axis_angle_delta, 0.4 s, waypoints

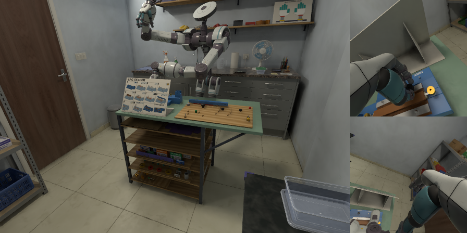R 650 -221 1494, 0 0 -100, 100 0 0, 119, tips 21 -14 152, 30 130 154, 6 130 155. L 699 -173 915, 1 2 -100, -89 -45 -1, 15, tips 22 -41 153, 34 -76 155, 9 -76 154. Base. Camera 1834 1043 1395, -70 -58 -41, -63 78 -4

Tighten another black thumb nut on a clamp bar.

right position: 0.0 0.0 0.0; thumb: 0.0 0.0 0.0
left position: 0.1 0.1 0.1; rotation: -0.01 0.02 -1.00 39.1; gripper: 0.1; thumb: 0.1 -1.2 -0.3; index: -0.1 0.7 -0.2; middle: -0.1 0.5 -0.2
base: 0.0 0.0 0.0
